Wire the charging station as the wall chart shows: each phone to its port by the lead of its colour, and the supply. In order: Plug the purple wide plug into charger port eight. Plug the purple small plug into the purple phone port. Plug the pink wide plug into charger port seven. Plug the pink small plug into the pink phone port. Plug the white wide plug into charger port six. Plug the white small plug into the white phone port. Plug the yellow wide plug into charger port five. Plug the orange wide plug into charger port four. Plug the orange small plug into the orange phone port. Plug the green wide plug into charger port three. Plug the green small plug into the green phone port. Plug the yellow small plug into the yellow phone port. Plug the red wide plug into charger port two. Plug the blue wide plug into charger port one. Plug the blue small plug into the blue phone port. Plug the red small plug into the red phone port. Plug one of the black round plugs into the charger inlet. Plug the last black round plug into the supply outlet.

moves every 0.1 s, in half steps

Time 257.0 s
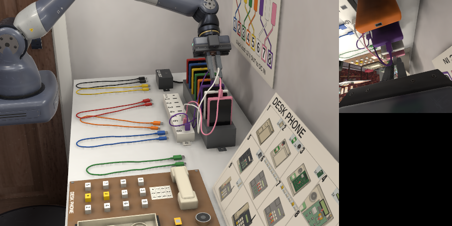C526 R538639580512571430599500517011e455562614

hold
hold
hold
hold
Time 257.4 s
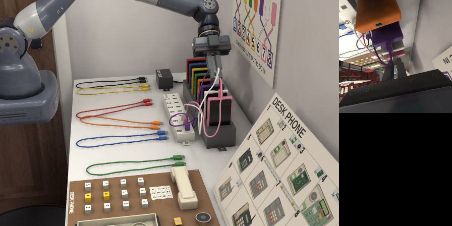C526 R538639580512571430599500517011e455562614

hold
hold
hold
hold
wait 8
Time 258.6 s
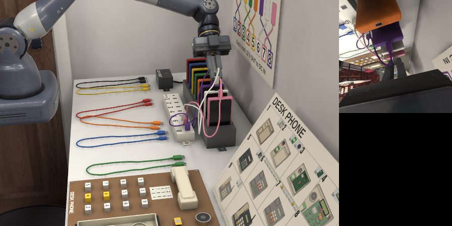C526 R538639580512571430599500517011e455562614

R498502498
R500506496
R500508494
R498508496
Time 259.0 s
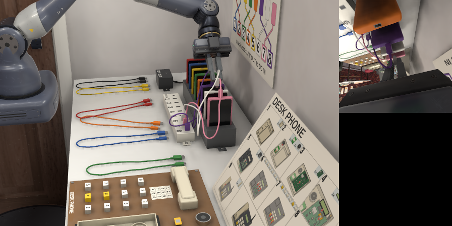C526 R539640580512571430599500517011e456562613

R496508498500502498500
R498508498
R498510500
R498510500
